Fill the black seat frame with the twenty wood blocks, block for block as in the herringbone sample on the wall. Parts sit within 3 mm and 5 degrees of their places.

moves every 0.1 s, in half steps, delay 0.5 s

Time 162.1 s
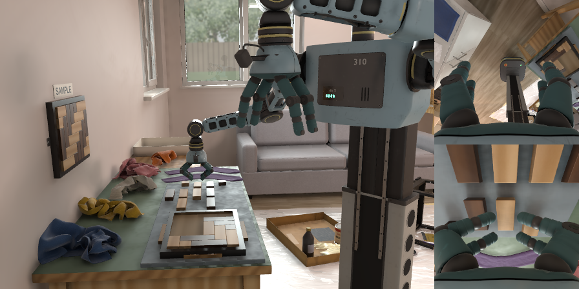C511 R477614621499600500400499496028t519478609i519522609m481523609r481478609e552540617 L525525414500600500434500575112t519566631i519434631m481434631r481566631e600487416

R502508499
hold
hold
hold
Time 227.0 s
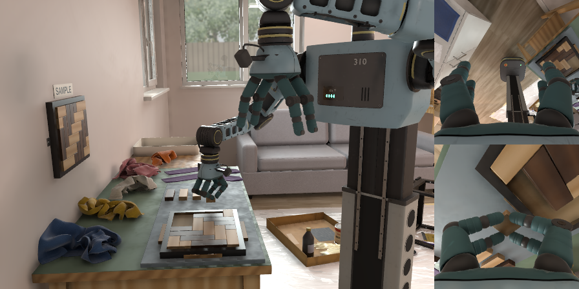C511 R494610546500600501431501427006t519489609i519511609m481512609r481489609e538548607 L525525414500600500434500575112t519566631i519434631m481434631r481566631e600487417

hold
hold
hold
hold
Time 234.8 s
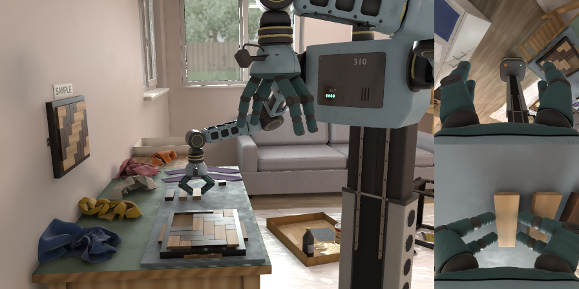C511 R478620595500600500400500496025t519480609i519521609m481521609r481479609e551547612 L525525414500600500434500575112t519566631i519434631m481434631r481566631e600487416

Ri500496498m500495498
R503498501t500503499i500495498r500505498
Rt500504498i500494497m500494497r500506497
R503496501
Ri500493496m500493496r500507496
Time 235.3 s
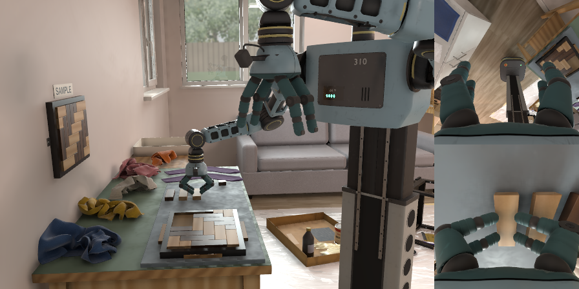C511 R478620595500600500400500496020t519482608i519518609m481518609r481482608e551547612 L525525414500600500434500575112t519566631i519434631m481434631r481566631e600487417

R502494499
R502492499t500505497i500491495m500491495r500508495
R502486499
R502480499t500506496i500490494m500490494r500510494
R504470499
R502462495t500507495i500489493m500489493r500511493
R502456482
R501456461
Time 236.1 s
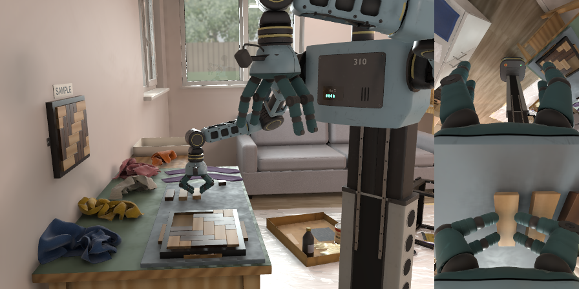C511 R478619595500600500400500496020t519482608i519518609m481518609r481482608e551547612 L525525414500600500434500575112t519566631i519434631m481434631r481566631e600487416

R499464432
R498476407
R495488389
R494494381
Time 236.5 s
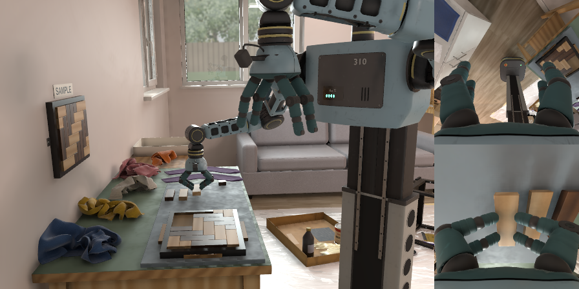C511 R478614594500600500400500496020t519482608i519518609m481518609r481482608e552545613 L525525414500600500434500575112t519566631i519434631m481434631r481566631e600487416

R496496378
R496496378499502503500
R497496375
R497498375
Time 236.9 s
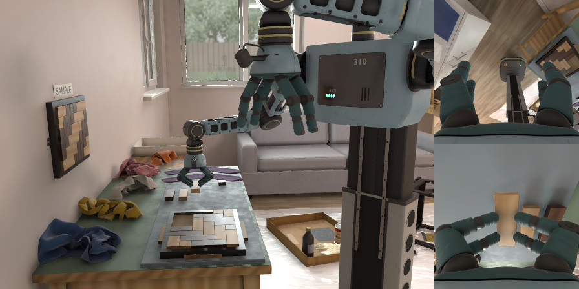C511 R478609584500600500400500497020t519482608i519518609m481518609r481482608e549546612 L525525414500600500434500575112t519566631i519434631m481434631r481566631e600487417

R497498375
R495498376
R495498376
R497498375
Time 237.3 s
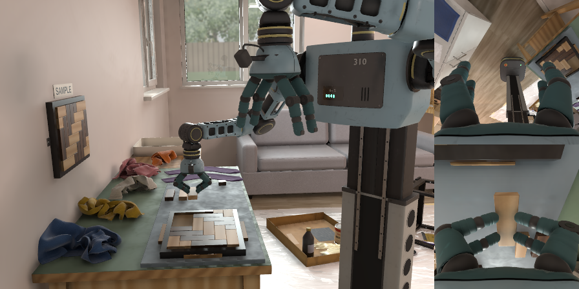C511 R477609564500600501400500497020t519482608i519518609m481518609r481482608e542550607 L525525414500600500434500575112t519566631i519434631m481434631r481566631e600487416

R498500384
R497508399
R500512423
R501512451
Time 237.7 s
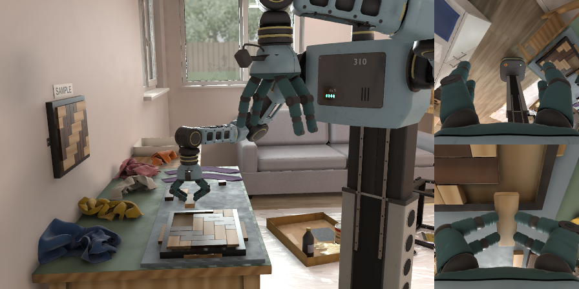C511 R476609544500600501400500497020t519482608i519518609m481518609r481482608e533554597 L525525414500600500434500575112t519566631i519434631m481434631r481566631e600487416

R501508474
R502502489
hold
hold
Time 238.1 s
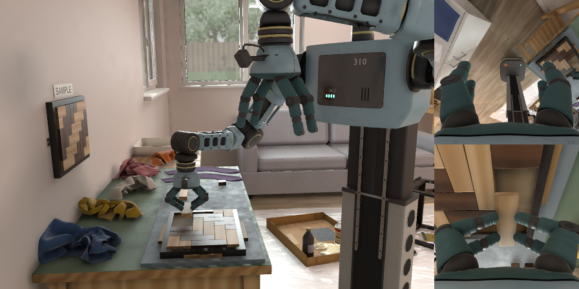C511 R474611525500600501400500497020t519482608i519518609m481518609r481482608e526559581 L525525414500600500434500575112t519566631i519434631m481434631r481566631e600487416

hold
hold
hold
hold
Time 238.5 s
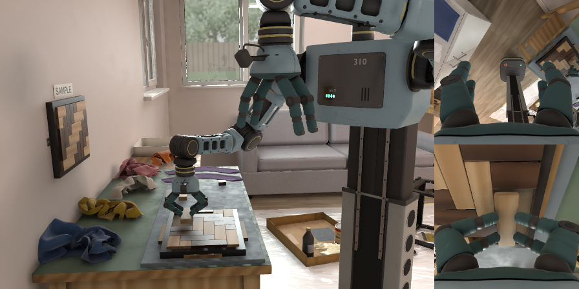C511 R474612521499600500400499497020t519482608i519518609m481518609r481482608e526559579 L525525414500600500434500575112t519566631i519434631m481434631r481566631e601487416

R503500501
R504502500501498497500
R504506500
R504508499
R502512499
R502512499
R504514500
R506512498
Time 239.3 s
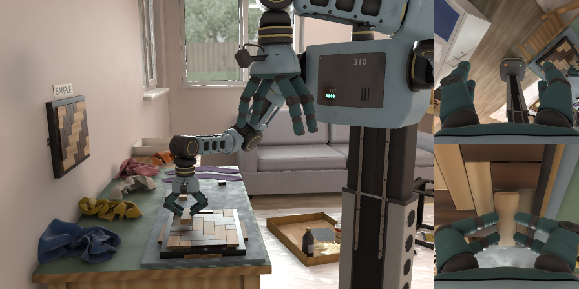C511 R475612521500600500400500497020t519482608i519518609m481518609r481482608e526559578 L525525414500600500434500575112t519566631i519434631m481434631r481566631e600487416

R506512498
R506508498
R504506499
hold
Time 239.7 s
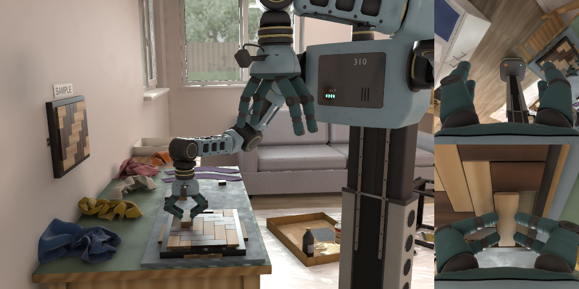C511 R475614521501600501400501497020t519482608i519518609m481518609r481482608e526560578 L525525414500600500434500575112t519566631i519434631m481434631r481566631e600487416

hold
hold
hold
Rt500507496r500510494
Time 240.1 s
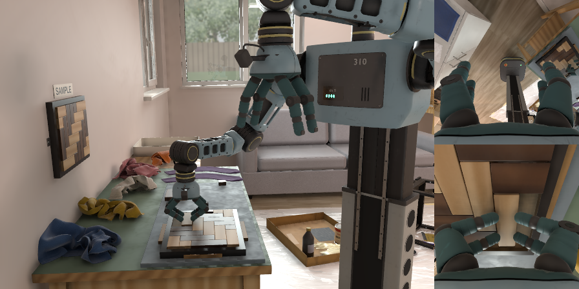C511 R475616521501600501400501496020t519482608i519518609m481518609r481482608e526560578 L525525414500600500434500575112t519566631i519434631m481434631r481566631e600487416

Rt500503498i500495497m500494497r500505497
Rt500499500i500501500m500501500r500499500
Rt500497500i500503500m500503500r500497500
Rt500496500i500504500m500504500r500496500
hold
R503498501
hold
R503496501
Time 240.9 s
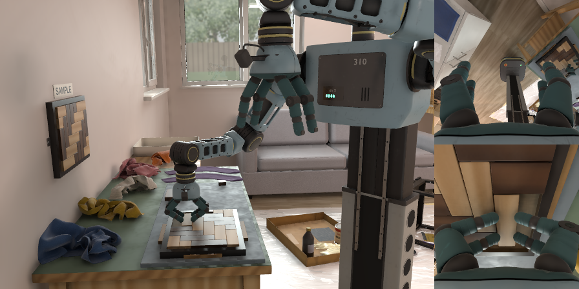C511 R475617521501600501400501496020t519482608i519518609m481518609r481482608e526560578 L525525414500600500434500575112t519566631i519434631m481434631r481566631e600487416

R503488503t500499500
R505476507
R510468526500504500500
R516466556500510500500t500500501
R521474592500518500500
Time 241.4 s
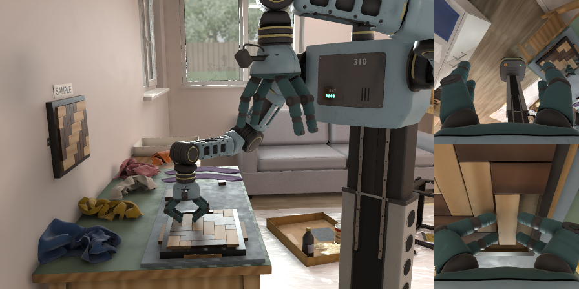C511 R475617521501600501400501496028t519478608i519522609m481522609r481478609e526560578 L525525414500600500434500575112t519566631i519434631m481434631r481566631e600487416

R523484621500524500500
R515492644500530500500
R501496658500532500500
R495498666502532499500
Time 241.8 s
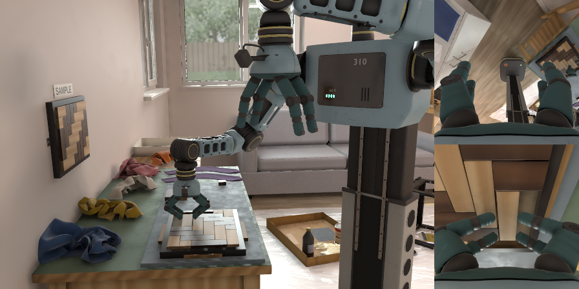C511 R476613523500600500400500497029t519477608i519522609m481522609r481478609e527559581 L525525414500600500434500575112t519566631i519434631m481434631r481566631e600487416

R496500674502532499500
R509500680502532499500
R524500685503532501500
R541498685503532501500
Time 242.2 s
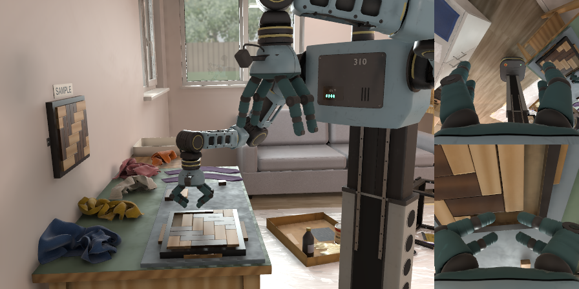C511 R478611538500600500400500508029t519477609i519522609m481522609r481478609e533557592 L526525414500600500434500575112t519566631i519434631m481434631r481566631e600487416

R556498682503532501500
R573500674504534500500
R584500663504534499500
R590502652504534499500
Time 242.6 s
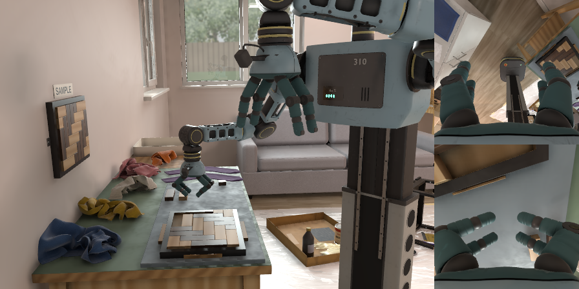C511 R478611565501600499403501526029t519477609i519522609m481522609r481478609e544552605 L525525414500600500434500575112t519566631i519434631m481434631r481566631e600487416

R589504644502532499500e587488493
R578510631503530501500e567500484
R561516618502526499500e541504485
R540518592502520499500
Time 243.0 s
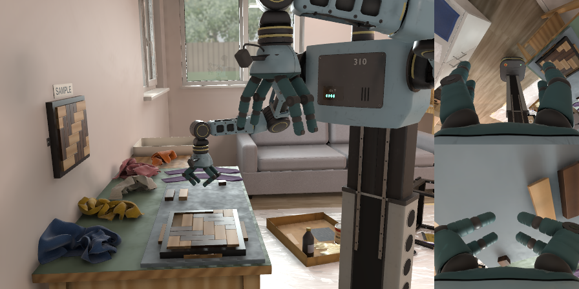C511 R486611597500600499410500545029t519477609i519522609m481522609r481478609e564547612 L526525414500600500434500575112t519566631i519434631m481434631r481566631e600487416

R523516562502514499500
R512510534
R508504516
hold
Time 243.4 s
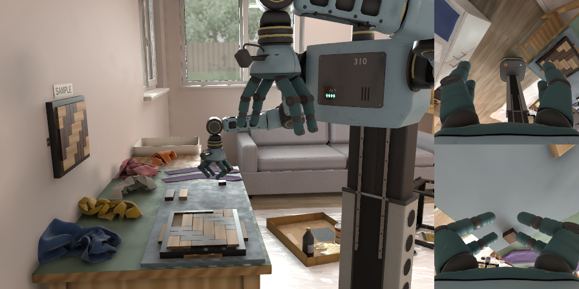C511 R498611617500600499418500558029t519477609i519522609m481522609r481478609e574546612 L526525414500600500434500575112t519566631i519434631m481434631r481566631e600487417

hold
hold
hold
hold
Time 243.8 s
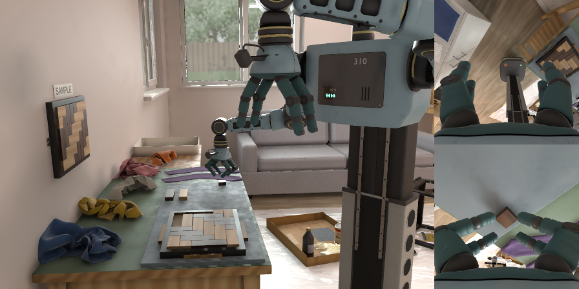C511 R502614630500600499424500565029t519477609i519522609m481522609r481478609e576546611 L525525414500600500434500575112t519566631i519434631m481434631r481566631e600487417

R503510497500504500500t500505499i500495500m500495500r500504500
R505520496500508500500t500505499
R505530496500510500500t500505500m500495500r500504500
R506532498t500501500i500499500m500499500r500501500
R504526499t500503499i500495498m500495498r500505498
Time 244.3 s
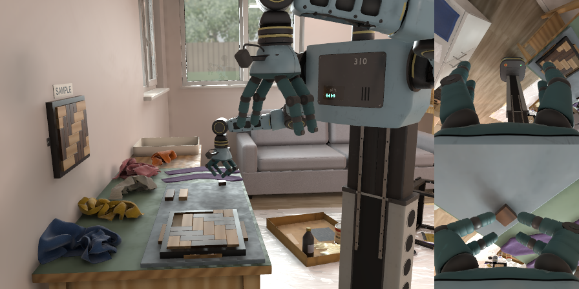C511 R503614630500600500424500565029t519477609i519522609m481522609r481478609e576546611 L525525414500600500434500575112t519566631i519434631m481434631r481566631e600487417

R504518499t500501499i500498499m500498499r500502499
Rt500504498i500494497m500494497r500506497
Rt500501500i500499500m500499500r500501500
Rt500500502i500501502m500502502r500499502
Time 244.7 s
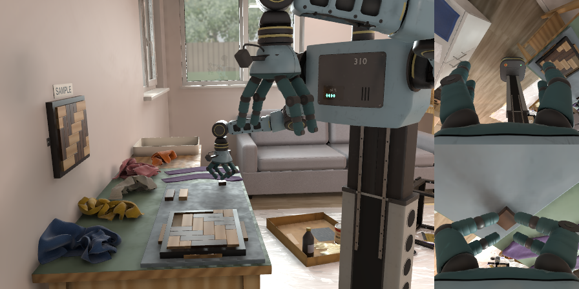C511 R503617630500600500427500568019t519482609i519518609m481517609r481482608e576547610 L525525414500600500434500575112t519566631i519434631m481434631r481566631e600487417

Rm500503502
Rt500499501
hold
Rt500505499i500495500m500495500r500505500
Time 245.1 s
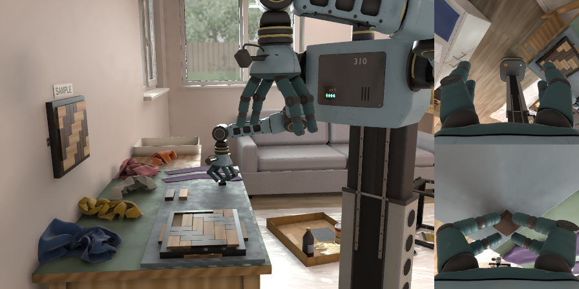C511 R503620629500600500428500569013t519485608i519514607m481514608r481486607e575548609 L525525414500600500434500575112t519566631i519434631m481434631r481566631e600487417

Rt500505500m500495500
Rt500505500i500495500r500505500
Rt500505500i500495500m500495500r500505500
Rt500500499i500499500m500499500r500501500
Rt500503497i500495496m500495496r500504496
Ri500494495m500494495r500505495
Rr500506495
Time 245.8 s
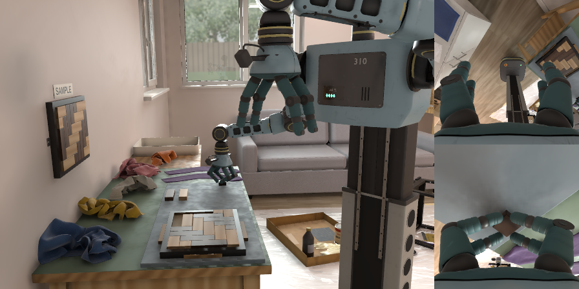C511 R503620629500600500428500569007t519489609i519511609m481512609r481488609e575548609 L525525414500600500434500575112t519566631i519434631m481434631r481566631e600487417

Rt500504497i500494495m500494495
Ri500493495m500493495r500507495
R503498501t500505497i500492494r500508494
R503496501m500492494
hold
R502494499t500506496i500491493m500490493r500510493
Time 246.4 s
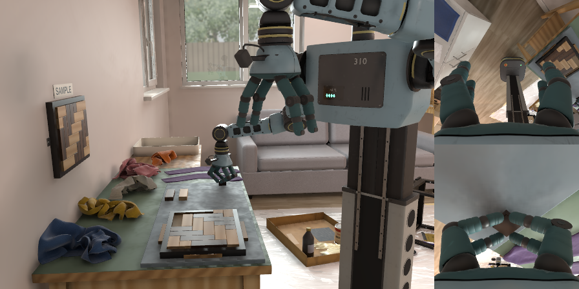C511 R503620630500600500428500569006t519489609i519511609m481512609r481488609e575548609 L525525414500600500434500575112t519566631i519434631m481434631r481566631e600487417

R502494499i500490492
R502492499i500489492m500489492r500511492
R502488499
R502482499
R502472499
R502462495
R498456482500494500500
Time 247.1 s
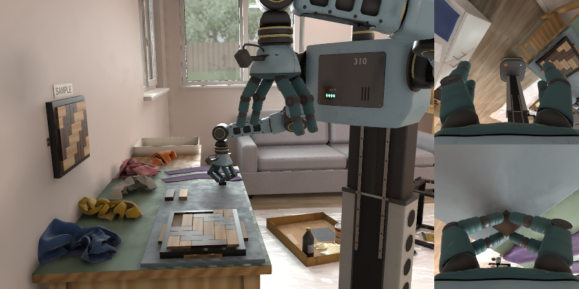C511 R503620630500600500428500569006t519489609i519511609m481512609r481488609e575548609 L525525414500600500434500575112t519566631i519434631m481434631r481566631e600487417

R491456463500486500500
R482464439500476500500
R471478417500466500500
R460488404499460498500
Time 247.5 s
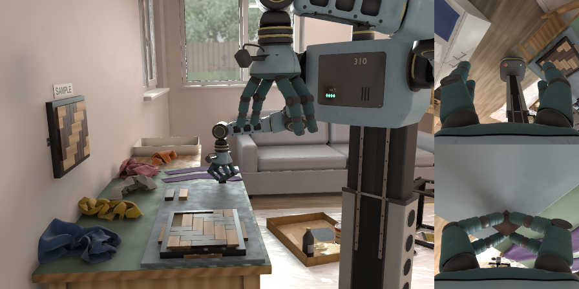C511 R503617629500600500428500569006t519489609i519511609m481512609r481488609e576548609 L525525414500600500434500575112t519566631i519434631m481434631r481566631e600487417

R446494400499456498500
R437498399499454498500
R435498398498454501500
R437498393498454501500
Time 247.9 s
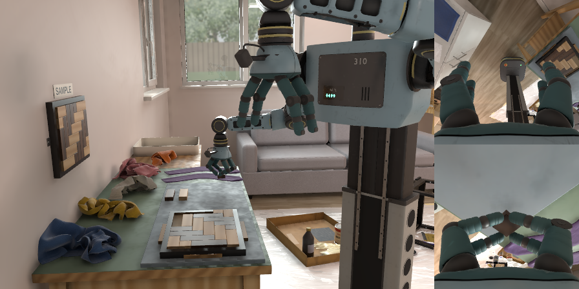C511 R501610623500600500422500563006t519489609i519511609m481512609r481488609e576546610 L526525414500600500434500575112t519566631i519434631m481434631r481566631e600487417

R441498387498454501500
R449498380498454501500e421506493
R456498375498454501500e421504489
R464498373498454501500
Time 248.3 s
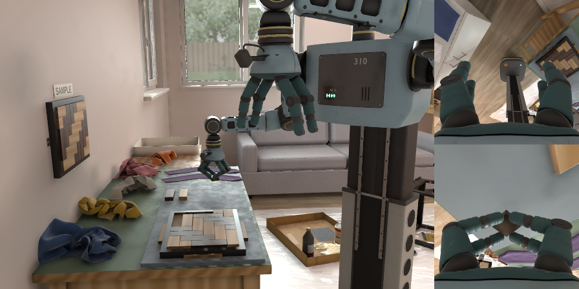C511 R492610607501600501409501542006t519489609i519511609m481512609r481488609e567548611 L525525414500600500434500575112t519566631i519434631m481434631r481566631e600487417

R472498372498454501500
R480498371498456501500
R489496372498456501500
R497496375498454501500
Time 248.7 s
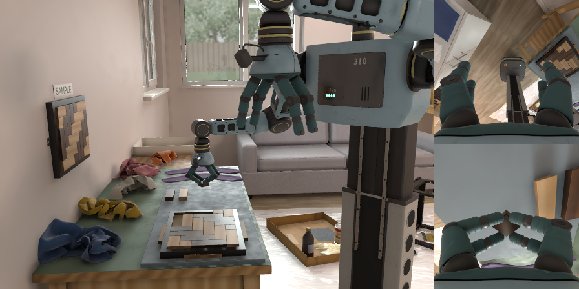C511 R483610589501600501402501518006t519489609i519511609m481511609r481488609e554549610 L525525414500600500434500575112t519566631i519434631m481434631r481566631e600487416

R503496380498454501500
R499498381496454501500
R486498381496454501500
R475498381496454501500
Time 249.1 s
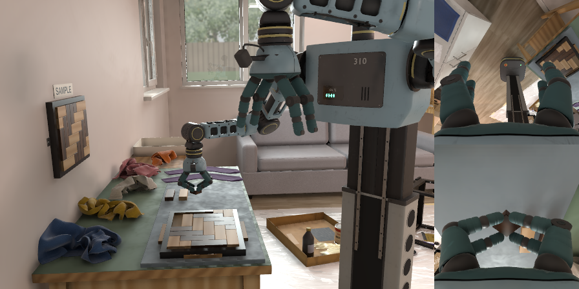C511 R478610571501600501400501495006t519489609i519511609m481511609r481488609e545550607 L525525414500600500434500575112t519566631i519434631m481434631r481566631e600487416

R469498381497454499500
R467498382497454499500
R465498383498454501500
R467500388498458501500
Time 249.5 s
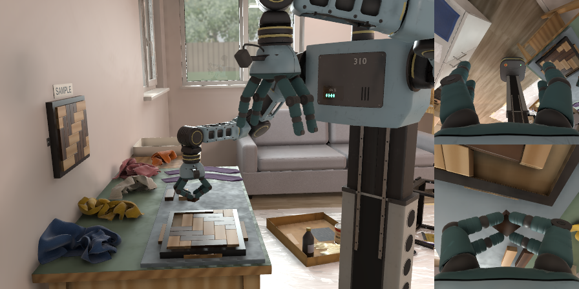C511 R477610549501600501405501468006t519489609i519511609m481511609r481488609e532552599 L525525414500600500434500575112t519566631i519434631m481434631r481566631e600487416

R472508402498464501500
R481510424498472501500
R488510451497480503500
R496506472
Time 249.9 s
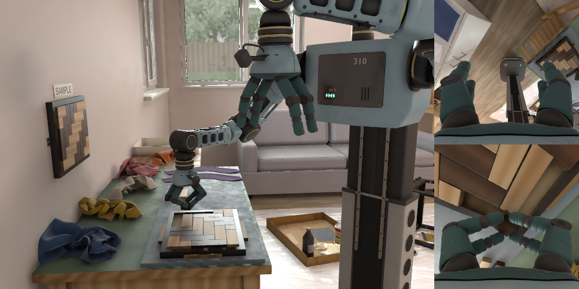C511 R473610533501600501415502447006t519489609i519511609m481511609r481488609e524554589 L525525414500600500434500575112t519566631i519434631m481434631r481566631e600487416

hold
R502500495498498501500
R502500499
hold
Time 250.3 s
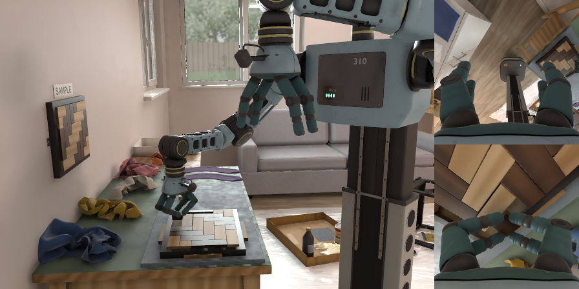C511 R468611517501600502428502431006t519489609i519511609m481511609r481488609e517554574 L525525414500600500434500575112t519566631i519434631m481434631r481566631e601487416

hold
hold
hold
R502498499
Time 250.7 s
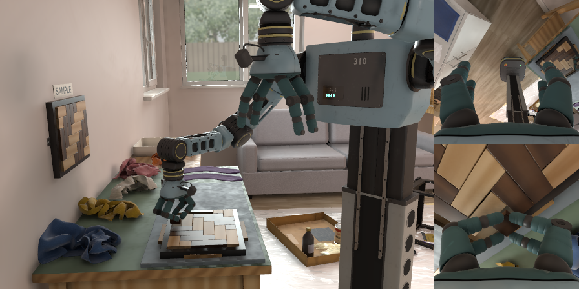C511 R467612513500600500432500427006t519489609i519511609m481511609r481488609e516554572 L526525414500600500434500575112t519566631i519434631m481434631r481566631e601487416

hold
R501502497
R502506499
R504510499
R508510499
R510510498
R508512499
R506512498
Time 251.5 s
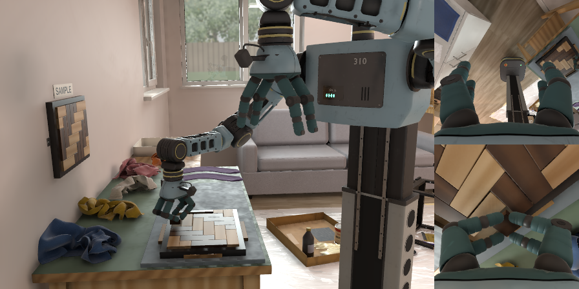C511 R467613513500600500432500427006t519489609i519511609m481511609r481488609e516554571 L525525414500600500434500575112t519566631i519434631m481434631r481566631e601487416

R504510499
hold
hold
hold
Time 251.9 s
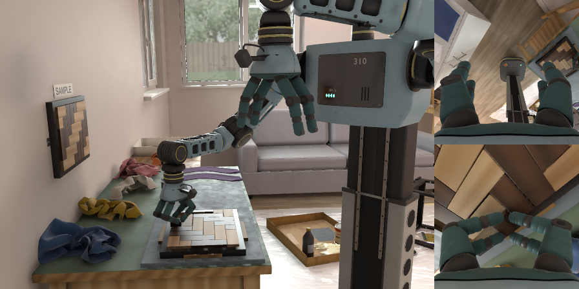C511 R467615513500600500432500427006t519489609i519511609m481511609r481488609e517555571 L525525414500600500434500575112t519566631i519434631m481434631r481566631e601487416

Rt500504498i500492494m500492494r500508494
Rt500501499i500498498m500498498r500503498
Rt500499500i500501500m500501500r500499500
Rt500496500i500504500m500504500r500496500
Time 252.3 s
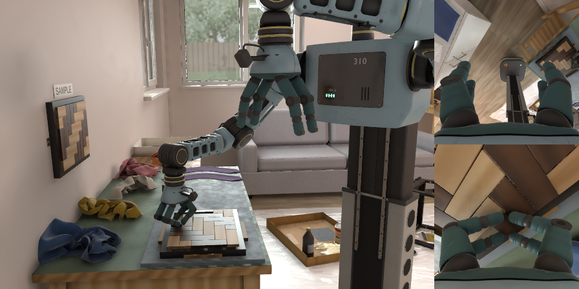C511 R467616512500600500432500427006t519489609i519511609m481511609r481488609e517555571 L525525414500600500434500575112t519566631i519434631m481434631r481566631e601487416

Rt500494500i500507500m500506500r500494500
Rt500490500i500511500m500510500r500490500
hold
hold
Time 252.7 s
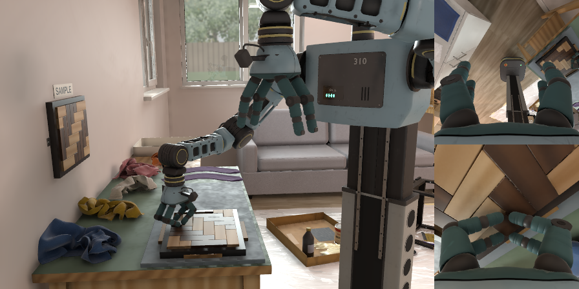C511 R468616512500600500432500427006t519488609i519511609m481512609r481488609e517555571 L525525414500600500434500575112t519566631i519434631m481434631r481566631e601487416

hold
hold
hold
hold
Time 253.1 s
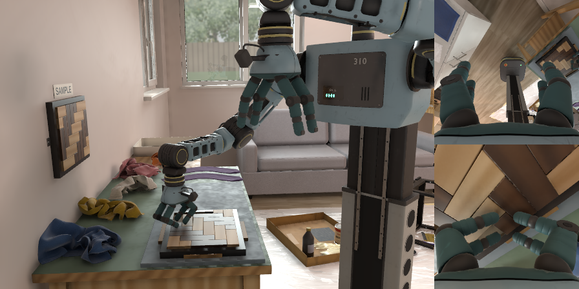C511 R468616512500600500432500427025t519479609i519520609m481520609r481480609e517555571 L525525414500600500434500575112t519566631i519434631m481434631r481566631e601487416

R502496499
R498492501
R489488500
R470488498
R456494497
R463504499
R478510499
R494510500
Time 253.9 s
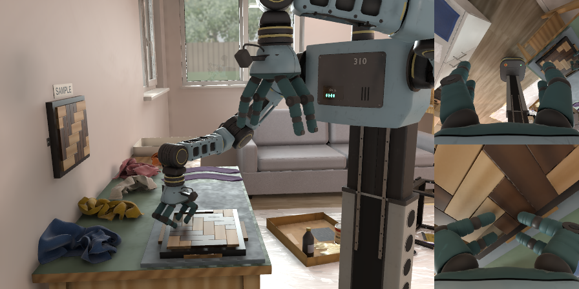C511 R467616512500600500432500427029t519478609i519523609m481522609r481477609e517555570 L525525414500600500434500575112t519566631i519434631m481434631r481566631e601487416

R501502502
R502486506501502502500
R501474515501504502500
R497466539501512502500
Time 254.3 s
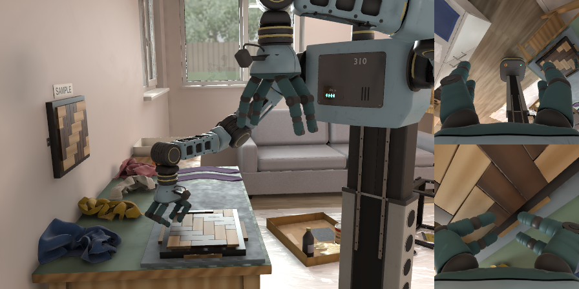C511 R461616512501600500432500427029t519478609i519523609m481522609r481477609e514553567 L525525414500600500434500575112t519566631i519434631m481434631r481566631e601487416

R496468570500520500500
R491474608500530500500
R490484636500536500500
R488492653500540500500
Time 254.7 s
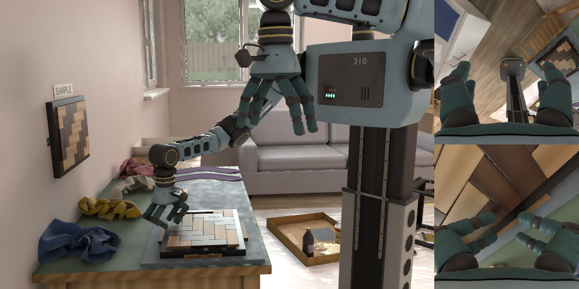C511 R461616512500600500431500427029t519478609i519523609m481522609r481477609e514553567 L526525414500600500434500575112t519566631i519434631m481434631r481566631e601487416

R488496658500542500500
R486496659500544500500
R486496659502544499500
R486496659502544499500
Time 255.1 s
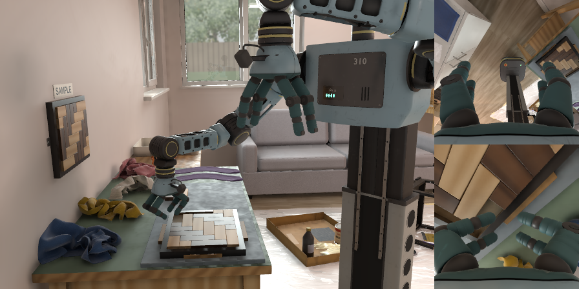C511 R459611524500600500423500436029t519478609i519523609m481522609r481477609e516552579 L525525414500600500434500575112t519566631i519434631m481434631r481566631e601487416

R487498661502544499500
R487500661503544501500
R487506656503542501500
R491512638503538501500
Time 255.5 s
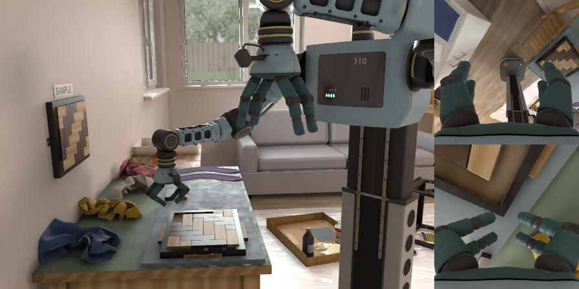C511 R457611546500600499412499453029t519478609i519523609m481522609r481477609e520549591 L525525414500600500434500575112t519566631i519434631m481434631r481566631e601487416

R492516612503530501500
R497514578502522499500
R498510548
R502506523502506499500
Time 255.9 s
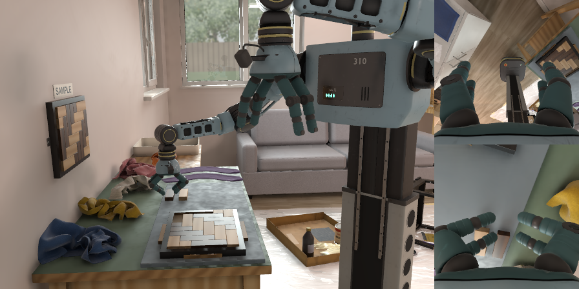C511 R454611575500600499402500479029t519478609i519523609m481522609r481477609e526544603 L525525414500600500434500575112t519566631i519434631m481434631r481566631e601487416

hold
hold
hold
hold
